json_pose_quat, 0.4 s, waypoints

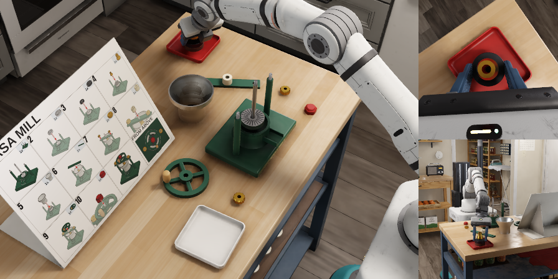R 844 -238 34, 43 -26 -87, -52 -85 0, 53. Base. Camera 142 834 1116, 33 -55 -77, -86 -52 0
{"arm": {"position": [0.844, -0.238, 0.034], "rotation": [0.070, 0.929, -0.263, 0.249], "gripper": 0.053}, "base": [0.000, 0.000, 0.000]}

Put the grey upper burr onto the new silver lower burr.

{"arm": {"position": [0.758, -0.175, 0.144], "rotation": [0.064, 0.935, -0.240, 0.254], "gripper": 0.041}}
